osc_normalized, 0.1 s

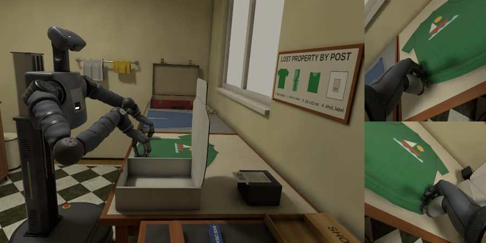R 462 -125 16, 0 0 -100, 100 7 0, 11, tips 15 34 124, 21 59 126, 4 61 126, -12 61 122, -28 63 109. L 440 171 14, 0 0 -100, -100 -7 0, 0, tips 16 -43 121, 21 -59 124, 4 -58 123, -13 -58 121, -28 -60 109. Base. Camera 645 -1187 442, 1 97 -23, 100 1 5

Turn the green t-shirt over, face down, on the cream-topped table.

[-0.001, -0.002, -0.001, 0.000, 0.000, 0.000, 1.00, 0.006, 0.057, -0.026, 0.000, -0.036, -0.013, 0.000, -0.021, -0.008, 0.000, -0.010, 0.000, 0.000, -0.010, 0.000, 0.000, 0.000, 0.000, 0.000, 0.000, 0.000, 1.00, 0.003, -0.009, -0.004, 0.000, 0.000, 0.000, 0.000, 0.000, 0.000, 0.000, 0.000, 0.000, 0.000, 0.000, 0.000, 0.000, 0.000, 0.000]
